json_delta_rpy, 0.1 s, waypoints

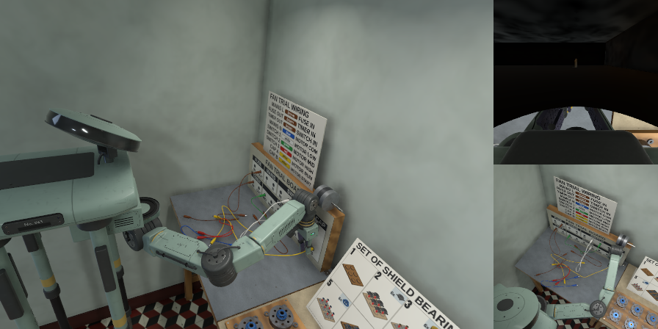R 801 -241 76, 21 0 -98, -1 -100 0, 11. Base. Camera 185 -874 867, 40 79 -46, 90 -42 7

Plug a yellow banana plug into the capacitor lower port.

{"arm": {"position": {"x": 0.4, "y": 0.0, "z": -1.3}, "rotation": {"roll": 0.2, "pitch": -0.2, "yaw": 0.0}, "grip": 0.00}, "base": {"forward": 0.1, "left": 0.2, "turn_left": 0.0}}
